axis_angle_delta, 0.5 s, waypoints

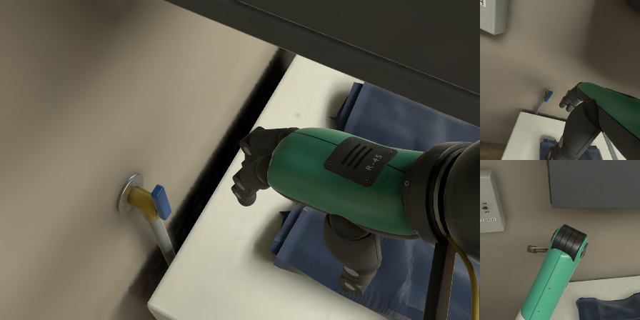R 690 -289 1127, 4 4 -100, 100 -6 4, 103, tips 22 -4 153, 30 119 155, 6 120 154. Camera 620 -135 1580, 31 -34 -89, -75 -67 -1

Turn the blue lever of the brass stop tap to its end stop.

position: 2.0 0.5 -2.2; rotation: 0.51 -0.43 -0.75 20.9; gripper: 7.8; thumb: 0.0 1.9 0.0; index: 0.0 -1.4 0.0; middle: 0.0 -1.3 0.0
